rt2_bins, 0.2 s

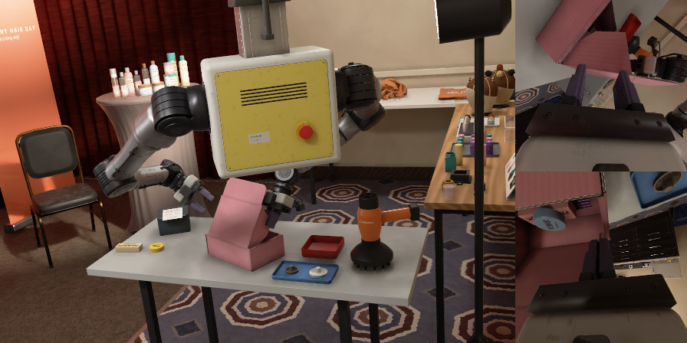R 343 -14 129, -34 50 -80, -82 -58 -2, 2. L 507 176 174, -33 -68 -65, -2 -69 73, 43. Base. Camera -1396 223 830, 95 -12 -28, -16 -98 -11

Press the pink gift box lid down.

0 130 125 120 145 138 129 254 96 128 116 126 127 131 42 128 128 128
